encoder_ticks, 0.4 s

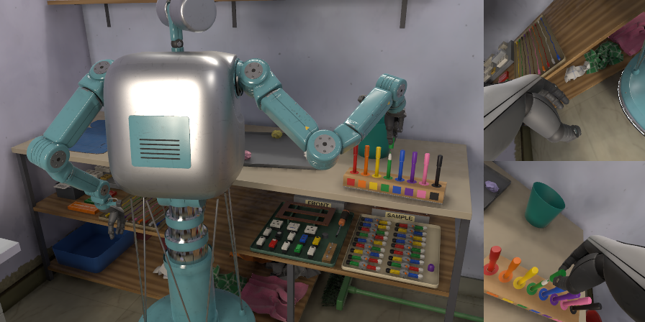R joints -31 38 84 106 67 -89 -14, 192 -664 944, 0 2 -100, 89 -46 -1, 2, tips 15 35 124, 16 60 125, 7 45 63. L joints -45 24 -1 104 10 -27 15, 111 323 564, -26 0 -97, -97 0 26, 46, tips 15 -16 124, 21 -77 125, 4 -77 125. Torso joints 270. Base. Camera -1258 -467 1456, 91 19 -38, 19 -98 -4
1699,2481,3008,3257,2806,1032,1893,2,15,35,124,16,60,125,7,45,63,1535,2319,2032,3236,2157,1736,2218,46,15,-16,124,21,-77,125,4,-77,125,270,0,0,2048

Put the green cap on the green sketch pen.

1702,2466,2984,3256,2792,1051,1885,0,17,45,121,18,51,122,7,45,62,1535,2319,2032,3236,2157,1736,2218,46,15,-16,124,21,-78,125,4,-77,125,270,0,0,2048
